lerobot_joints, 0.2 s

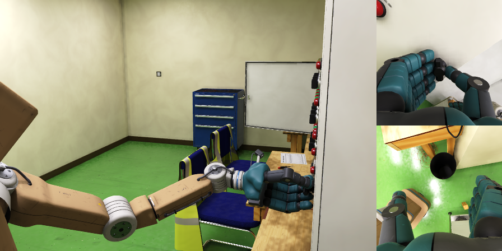R joints 43 27 79 -135 104 -109, 655 -254 986, 21 31 -93, 58 -81 -14, 156, tips 0 -96 181, 43 93 184, 14 93 184, -14 93 184, -43 93 184. L joints 54 20 55 -90 43 -104, 861 113 1199, 72 -70 -1, -45 -47 76, 20, tips 0 25 178, 43 -21 182, 14 -22 182, -14 -21 182, -43 -21 182. Torso joints 555. Camera 155 -636 1600, 40 89 -21, 91 -42 -2
{"right_j1.pos": 42.9, "right_j2.pos": 26.9, "right_j3.pos": 79.4, "right_j4.pos": -134.7, "right_j5.pos": 104.2, "right_j6.pos": -109.0, "right_grip.pos": 100, "right_thumb_x.pos": 0.0, "right_thumb_y.pos": -95.8, "right_thumb_z.pos": 180.6, "right_index_x.pos": 42.7, "right_index_y.pos": 92.9, "right_index_z.pos": 183.7, "right_middle_x.pos": 14.2, "right_middle_y.pos": 92.9, "right_middle_z.pos": 183.7, "right_ring_x.pos": -14.2, "right_ring_y.pos": 92.9, "right_ring_z.pos": 183.7, "right_little_x.pos": -42.7, "right_little_y.pos": 92.9, "right_little_z.pos": 183.7, "left_j1.pos": 53.8, "left_j2.pos": 20.1, "left_j3.pos": 55.3, "left_j4.pos": -90.3, "left_j5.pos": 43.4, "left_j6.pos": -103.8, "left_grip.pos": 13, "left_thumb_x.pos": 0.0, "left_thumb_y.pos": 24.5, "left_thumb_z.pos": 178.3, "left_index_x.pos": 42.7, "left_index_y.pos": -21.5, "left_index_z.pos": 182.2, "left_middle_x.pos": 14.2, "left_middle_y.pos": -21.6, "left_middle_z.pos": 182.2, "left_ring_x.pos": -14.2, "left_ring_y.pos": -21.4, "left_ring_z.pos": 182.2, "left_little_x.pos": -42.7, "left_little_y.pos": -21.4, "left_little_z.pos": 182.2, "t1.pos": 554.7}

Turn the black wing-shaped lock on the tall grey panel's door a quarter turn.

{"right_j1.pos": 42.7, "right_j2.pos": 27.0, "right_j3.pos": 79.6, "right_j4.pos": -134.7, "right_j5.pos": 104.3, "right_j6.pos": -108.9, "right_grip.pos": 100, "right_thumb_x.pos": 0.0, "right_thumb_y.pos": -95.8, "right_thumb_z.pos": 180.6, "right_index_x.pos": 42.7, "right_index_y.pos": 92.8, "right_index_z.pos": 183.7, "right_middle_x.pos": 14.2, "right_middle_y.pos": 92.8, "right_middle_z.pos": 183.7, "right_ring_x.pos": -14.2, "right_ring_y.pos": 92.8, "right_ring_z.pos": 183.7, "right_little_x.pos": -42.7, "right_little_y.pos": 92.8, "right_little_z.pos": 183.7, "left_j1.pos": 54.0, "left_j2.pos": 20.0, "left_j3.pos": 55.0, "left_j4.pos": -89.2, "left_j5.pos": 43.6, "left_j6.pos": -122.8, "left_grip.pos": 3, "left_thumb_x.pos": 0.0, "left_thumb_y.pos": 2.8, "left_thumb_z.pos": 169.7, "left_index_x.pos": 42.7, "left_index_y.pos": -12.8, "left_index_z.pos": 179.3, "left_middle_x.pos": 14.2, "left_middle_y.pos": -11.7, "left_middle_z.pos": 179.2, "left_ring_x.pos": -14.2, "left_ring_y.pos": -12.8, "left_ring_z.pos": 179.3, "left_little_x.pos": -42.7, "left_little_y.pos": -12.8, "left_little_z.pos": 179.3, "t1.pos": 554.8}
